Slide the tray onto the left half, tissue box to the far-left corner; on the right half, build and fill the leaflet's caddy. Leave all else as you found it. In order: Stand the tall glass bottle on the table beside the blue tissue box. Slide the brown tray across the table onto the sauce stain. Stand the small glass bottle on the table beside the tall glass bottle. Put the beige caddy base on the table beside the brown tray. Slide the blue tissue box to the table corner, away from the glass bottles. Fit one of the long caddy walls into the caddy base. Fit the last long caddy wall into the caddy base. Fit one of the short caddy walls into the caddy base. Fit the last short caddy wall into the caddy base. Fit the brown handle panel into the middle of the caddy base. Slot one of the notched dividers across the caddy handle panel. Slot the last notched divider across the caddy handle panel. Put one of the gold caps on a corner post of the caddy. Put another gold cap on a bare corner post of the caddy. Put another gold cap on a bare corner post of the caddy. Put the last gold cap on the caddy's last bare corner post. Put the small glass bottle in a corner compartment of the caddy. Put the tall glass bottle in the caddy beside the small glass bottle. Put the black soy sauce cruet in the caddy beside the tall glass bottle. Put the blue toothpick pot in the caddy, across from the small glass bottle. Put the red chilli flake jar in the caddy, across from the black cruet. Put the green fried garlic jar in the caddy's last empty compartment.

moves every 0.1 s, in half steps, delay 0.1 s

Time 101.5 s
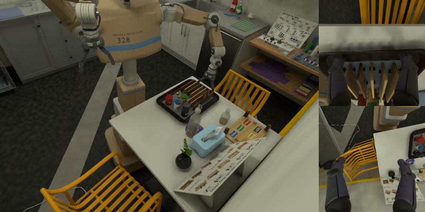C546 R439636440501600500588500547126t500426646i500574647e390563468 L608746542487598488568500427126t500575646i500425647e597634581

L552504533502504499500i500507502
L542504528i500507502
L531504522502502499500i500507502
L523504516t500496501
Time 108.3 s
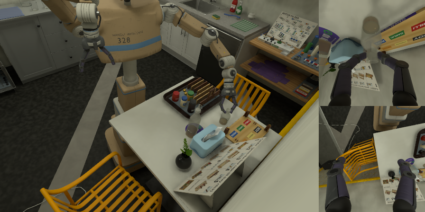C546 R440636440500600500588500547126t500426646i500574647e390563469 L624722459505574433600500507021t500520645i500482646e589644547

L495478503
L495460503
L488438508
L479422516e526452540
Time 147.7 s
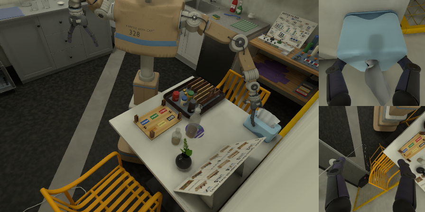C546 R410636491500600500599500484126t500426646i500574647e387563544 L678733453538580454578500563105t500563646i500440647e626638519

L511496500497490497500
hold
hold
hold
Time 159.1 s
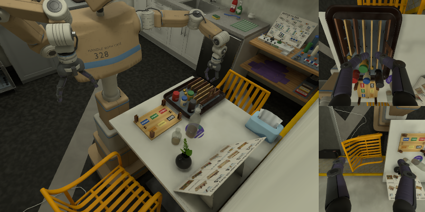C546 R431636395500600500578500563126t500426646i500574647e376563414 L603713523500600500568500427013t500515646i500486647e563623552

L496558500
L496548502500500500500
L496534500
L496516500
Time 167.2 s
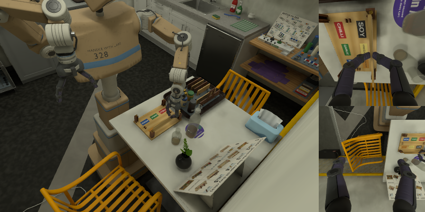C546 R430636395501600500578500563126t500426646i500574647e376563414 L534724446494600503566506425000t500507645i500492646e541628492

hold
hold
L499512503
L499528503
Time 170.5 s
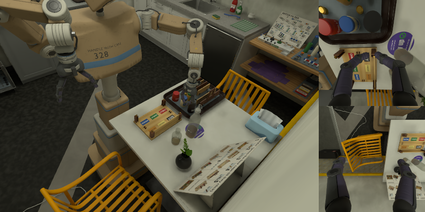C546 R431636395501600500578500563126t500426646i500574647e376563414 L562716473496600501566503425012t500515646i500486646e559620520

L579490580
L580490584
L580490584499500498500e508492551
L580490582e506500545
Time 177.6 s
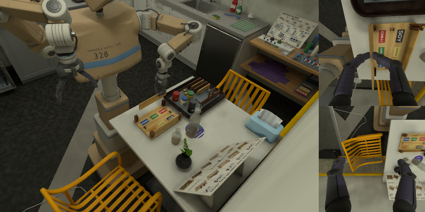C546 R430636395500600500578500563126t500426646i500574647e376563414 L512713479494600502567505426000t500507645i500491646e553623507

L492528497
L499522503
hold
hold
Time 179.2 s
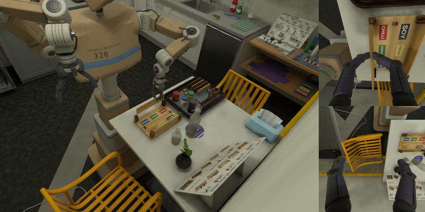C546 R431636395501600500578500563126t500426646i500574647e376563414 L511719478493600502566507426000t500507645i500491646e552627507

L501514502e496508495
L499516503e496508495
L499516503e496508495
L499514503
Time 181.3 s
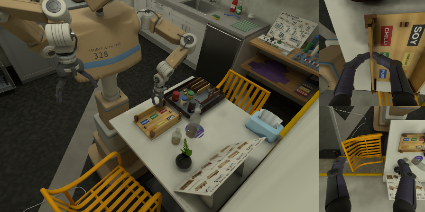C546 R431636395501600500578500563126t500426646i500574647e376563414 L511735478492600503566508426000t500508645i500491646e550637506

Lt500503500i500497500
Lt500504500i500496500
hold
hold
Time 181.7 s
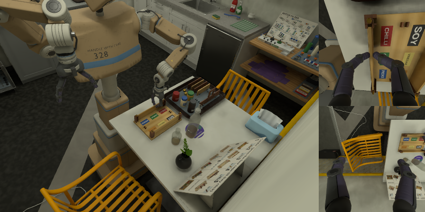C546 R431636395501600500578500563126t500426646i500574647e376563414 L511735478492600503566508426008t500512645i500487646e550637506

Lt500502500i500498500
L498494501
L499476503t500502501
L499458503
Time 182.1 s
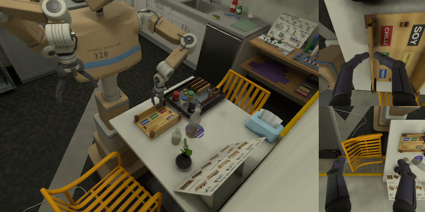C546 R431636395501600500578500563126t500426646i500574647e376563414 L511733478492600503566508426011t500514645i500486646e551636506

L505448507
L514446514
L538452534
L561460553499500498500
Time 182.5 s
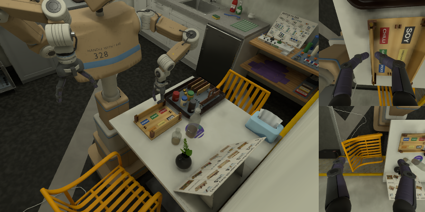C546 R430636395501600500578500563126t500426646i500574647e376563414 L515723481492600503566507426012t500515646i500486646e554629510

L579470569
L583478574501500497500e534472598
L585486575501500497500e525478602
L585490573e518486605
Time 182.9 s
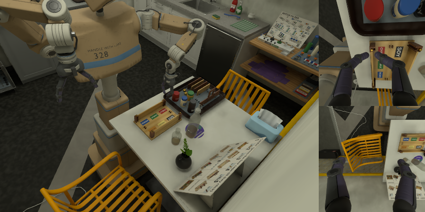C546 R431636395501600500578500563126t500426646i500574647e376563414 L532719495494600502567506426012t500515646i500486646e562623531

L587494574498500496500e509494611
L585496575e500492604
L585496573500500496500e495496591
L586496572500500496500e490500586
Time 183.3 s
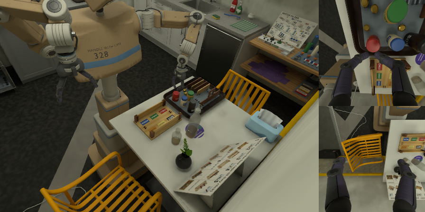C546 R431636395501600500578500563126t500426646i500574647e376563414 L550718510495600501567504426012t500515646i500486646e562622554

L585498573e484502576
L585500573498500496500
L586502572
L586502572500500494500
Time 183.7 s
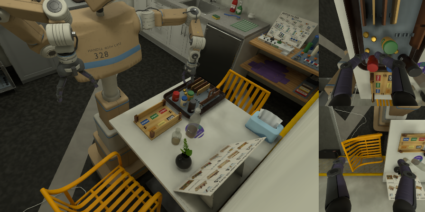C546 R431636395500600500578500563126t500426646i500574647e376563414 L568719525496600500567503426012t500515646i500486646e559623570

L583506569
L581510570
L570514560500500496500
L558518550
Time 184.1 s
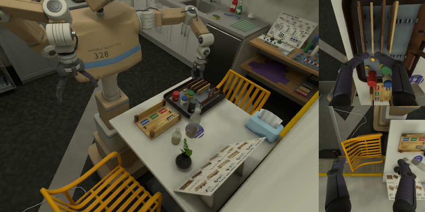C546 R431636395500600500578500563126t500426646i500574647e376563414 L585721539498600500567501426012t500515646i500486646e557624574

L534522529498502496500
L512522514
L502512504
L498502501501500497500
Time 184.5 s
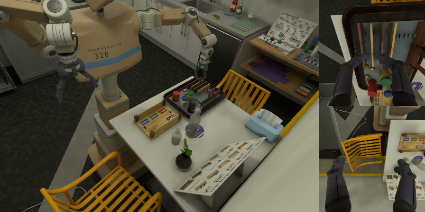C546 R431636395500600500578500563126t500426646i500574647e376563414 L590726543499600500566500425012t500515646i500486646e557625574

hold
hold
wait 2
L495496498
hold
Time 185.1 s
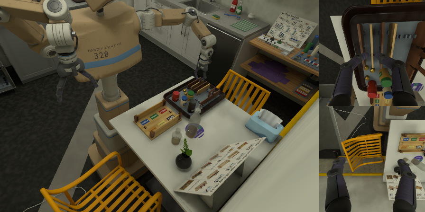C546 R431636395500600500578500563126t500426646i500574647e376563414 L590726543500600500566500425012t500515646i500486646e557625574

L495496498
hold
L496496500
hold
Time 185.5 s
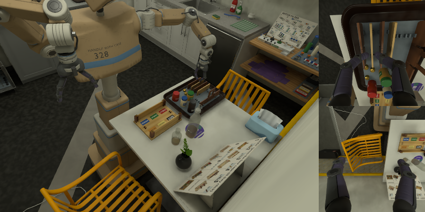C546 R431636395500600500578500563126t500426646i500574647e376563414 L590726543500600500566500425012t500515646i500486646e557625573

L496502502501500502500
L498514501503500503500
L498524501503500503500
L498528501503498501500
L496526502
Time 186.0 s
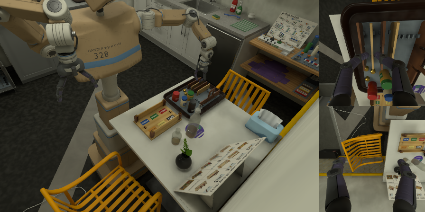C546 R431636395500600500578500563126t500426646i500574647e376563414 L590730543498600502566503425012t500515646i500486646e558627569

L496522500500500500500
L498512501
hold
L496498500
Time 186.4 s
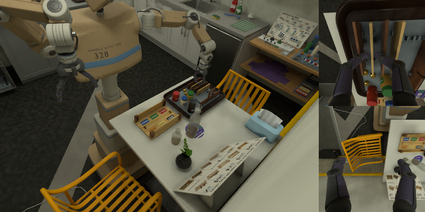C546 R431636395500600500578500563126t500426646i500574647e376563414 L590735543498600502567503425012t500515646i500486646e559629567

hold
hold
hold
Lt500495500i500505500
hold
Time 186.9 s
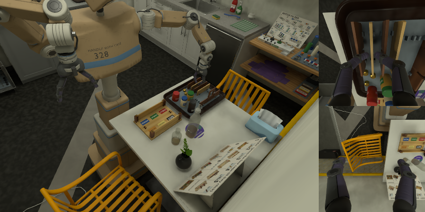C546 R431636395500600500578500563126t500426646i500574647e376563414 L590735543498600502567503425012t500515646i500486646e559629568

Lt500494500
Lt500494500i500505500
Lt500495498i500507497
Lt500486493i500522489
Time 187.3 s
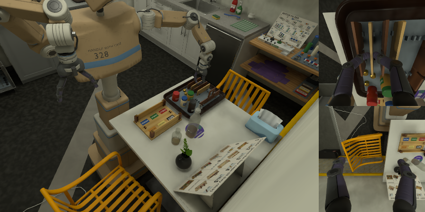C546 R431636395500600500578500563126t500426646i500574647e376563414 L590735543498600502567503425003t500509647i500489647e559629568

Lt500478486i500534478
Lt500475484i500537475
L498486501t500475484i500537474
L498468501i500537475
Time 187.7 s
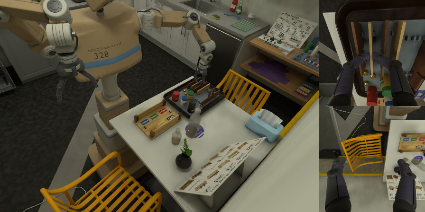C546 R431636395500600500578500563126t500426646i500574647e376563414 L590735543498600502567503425000t500507645i500491646e559628568

L491448495500498500500t500476485
L483432485502494499500
L467428468503486501500
L450432447501478502500
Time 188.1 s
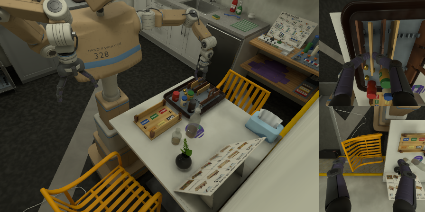C546 R431636395500600500578500563126t500426646i500574647e376563414 L588724541498600502569503427000t500507645i500491646e557625572

L435442432501470502500
L427456424501468502500
L423468419501466502500
L422476418501464502500
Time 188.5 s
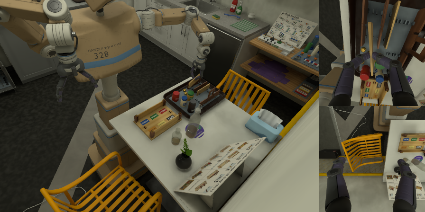C546 R431636395500600500578500563126t500426646i500574647e377563414 L576714527498600502582503443000t500507645i500491646e559622569

L420482416502464504500e520488433
L417486415500464504500e517490426
L419488415499464503500e514490418
L420490416499464503500e509486412
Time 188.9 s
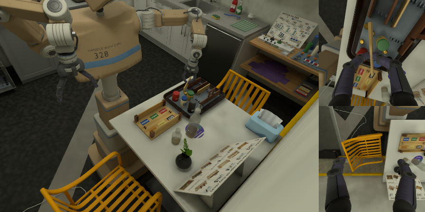C546 R431636395500600500578500563126t500426646i500574647e377563414 L560711509496600501594504466000t500507645i500491646e562621555

L420490416499464503500e506482406
L421490420501464502500
L420490416501462502500
L420494418499464503500e484492400
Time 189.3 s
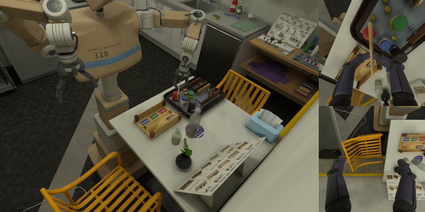C546 R431636395500600500578500563126t500426646i500574647e376563413 L544709492495600501599505490000t500507645i500491646e562618535

L422492418499464503500e475486398
L422492418498464501500e468490398
L422492418498462501500e461498401
L420496416499462503500
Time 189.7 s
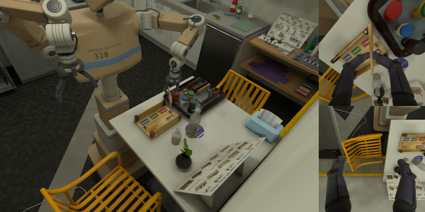C546 R431636395500600500578500563126t500426646i500574647e376563414 L528708474495600499599505516000t500507645i500491646e556616514

L423498419499464503500
L423498419498464501500
L420500418498464501500
L420502418498464501500
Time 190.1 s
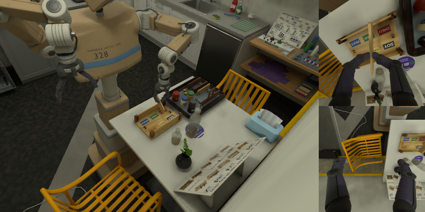C546 R431636395500600500578500563126t500426646i500574647e376563414 L513709457494600498591506541000t500507645i500491646e544619495

L427508424498466501500e425500429
L431514429496468502500e424500438
L445520441496474500500t500476486i500538474
L462528462497482499500
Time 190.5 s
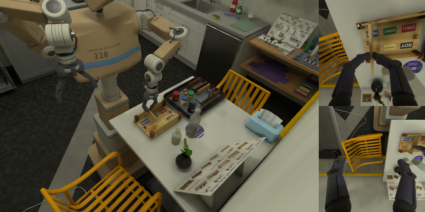C546 R430636395501600500578500563126t500426646i500574647e376563414 L497711441494600496579507561000t500507645i500491646e529621482

L482532482498490501500
L496530495498496501500
L503522501
hold
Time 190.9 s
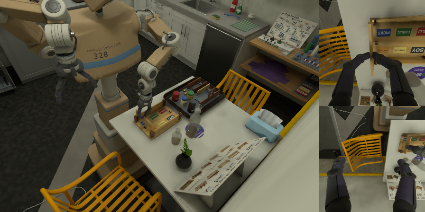C546 R430636395501600500578500563126t500426646i500574647e376563414 L494718436495600495574507567000t500507645i500491646e525625480

L500500504
hold
hold
hold
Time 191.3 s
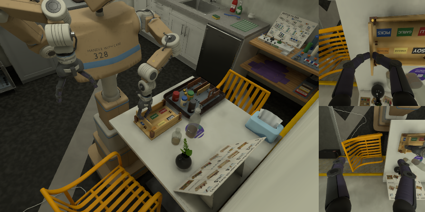C546 R430636395501600500578500563126t500426646i500574647e376563414 L494719437495600495574507566000t500507645i500491646e525626480

hold
L505498507
hold
hold
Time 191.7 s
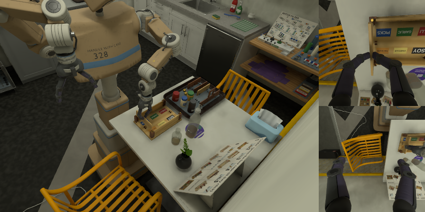C546 R430636395501600500578500563126t500426646i500574647e376563414 L494719437495600495574507566000t500507645i500491646e526626481

hold
L500502506499500498500
L500506506
L500512504
L500514504
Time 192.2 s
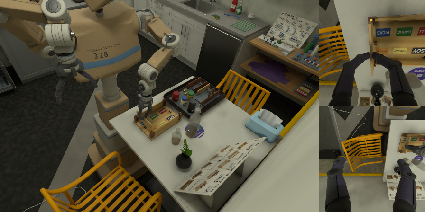C546 R430636395501600500578500563126t500426646i500574647e376563414 L494720437495600495575507566000t500507645i500491646e525627480

L500518504
L500516504
L499512503
L499508503
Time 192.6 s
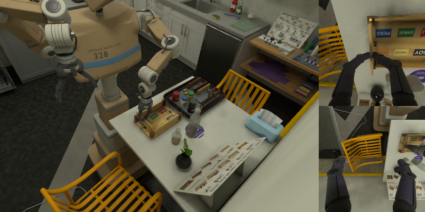C546 R430636395501600500578500563126t500426646i500574647e376563414 L494724437495600495574507566000t500507645i500491646e525629480

hold
hold
hold
L502512504
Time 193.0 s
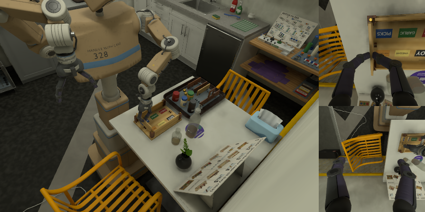C546 R430636395501600500578500563126t500426646i500574647e376563414 L494725437495600495575507566000t500507645i500491646e524630480

L502528504
L500536504
L500534504
L500528504
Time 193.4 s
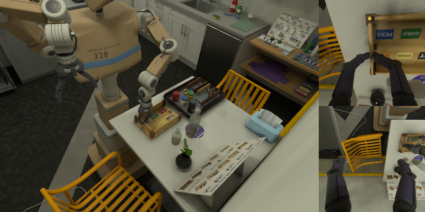C546 R430636395501600500578500563126t500426646i500574647e376563414 L494732437495600495575507566000t500507645i500491646e523634480

L502522504
hold
hold
L500500504
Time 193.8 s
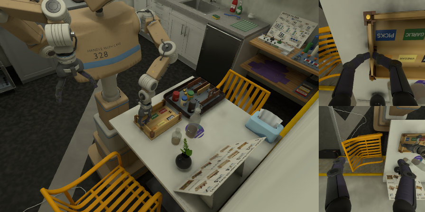C546 R430636395501600500578500563126t500426646i500574647e376563414 L494735437495600495575507566000t500507645i500491646e522636480

hold
Lt500482490i500530482
Lt500494497i500511495
Lt500501500i500499500
Lt500503500i500497500
Lt500504500i500496500
hold
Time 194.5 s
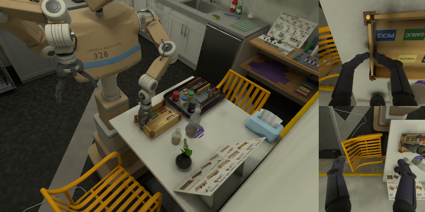C546 R430636395501600500578500563126t500426646i500574647e376563414 L494735437495600495575507566005t500510645i500488646e522637480

Lt500503500
Lt500503500
L502492504
L502478504
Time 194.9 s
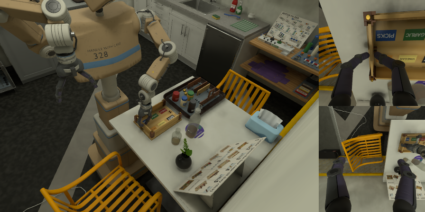C546 R430636395501600500578500563126t500426646i500574647e376563414 L494735437495600495575507566011t500514646i500486646e522637480

L502460504
L503452507500502500500i500499500
L512450512500504500500e519460505
L530454531500514500500
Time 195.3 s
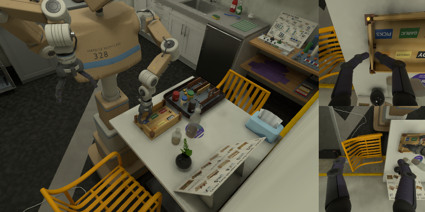C546 R430636395501600500578500563126t500426646i500574647e376563414 L495726438496600494575507565012t500514646i500486646e525630481

L554460551502522499500
L569470567502530499500
L578476574502534499500
L581482575502534499500
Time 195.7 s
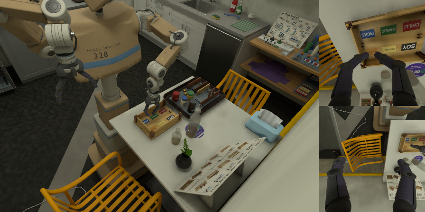C546 R431636395501600500578500563126t500426646i500574647e376563414 L508720450495600495587506549012t500514646i500485646e540623491

L581486575502534499500
L579488575502534499500e552474567
L581490575502534499500
L582492576502536499500
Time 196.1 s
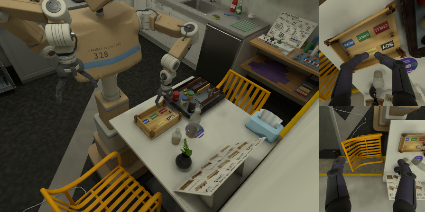C546 R430636395501600500578500563126t500426646i500574647e376563414 L525718464495600497596505527012t500514646i500485646e552618506

L582492576503536497500
L581492575501534497500
L580494573501534497500
L578496574501536497500
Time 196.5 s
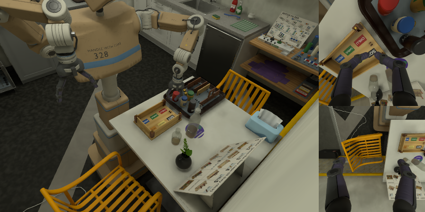C546 R431636395501600500578500563126t500426646i500574647e376563414 L543717480496600499600504502012t500514646i500485646e560616523

L578496574501536497500e518506579
L581496575501536497500e516518586
L579496575501534497500e509510574
L580496573501534497500e504508568
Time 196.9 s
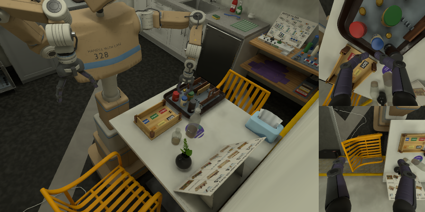C546 R431636395501600500578500563126t500426646i500574647e376563414 L559716495497600500597503477012t500514646i500485646e563617541

L580500573501536497500e501514565
L578502574501536497500e499514559
L580498573498536496500e496506547
L578502574498534496500e494512542
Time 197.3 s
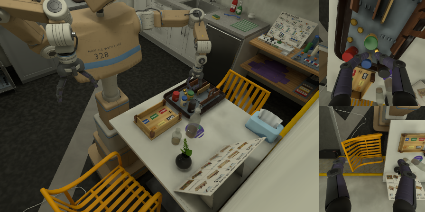C546 R431636395500600500578500563126t500426646i500574647e376563414 L577717510498600500589502454012t500514646i500485646e562619554

L576506574500534496500e495510530
L578510574500536496500e498514520
L575510566498536496500e497514508
L564520560501530497500
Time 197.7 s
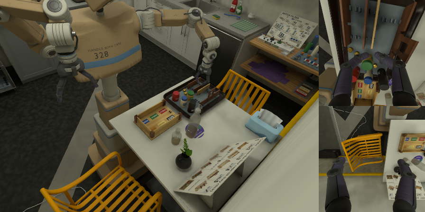C546 R431636395500600500578500563126t500426646i500574647e376563414 L593719525499600500575501434012t500514646i500485646e561622559

L551526550501524497500
L529526529501516497500
L512524512
L501514502
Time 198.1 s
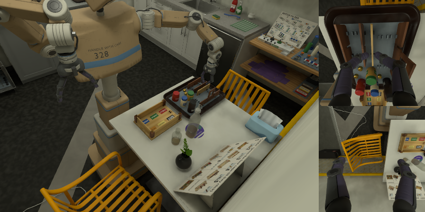C546 R431636395500600500578500563126t500426646i500574647e376563414 L601725532499600500566501425012t500514646i500485646e562625557

L496504502499500498500
L496496500
hold
hold
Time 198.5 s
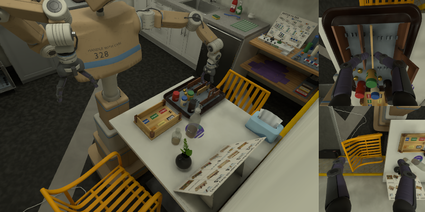C546 R431636395500600500578500563126t500426646i500574647e376563414 L601726532500600500566500425012t500514646i500485646e562626557

hold
L495496498
L492494497
L492494497
hold
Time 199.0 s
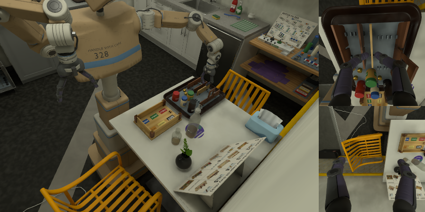C546 R431636395500600500578500563126t500426646i500574647e376563414 L600726531500600500566500425012t500514646i500485646e562626557

hold
L496508502503500501500
L496520502503500503500
L496528500503500503500
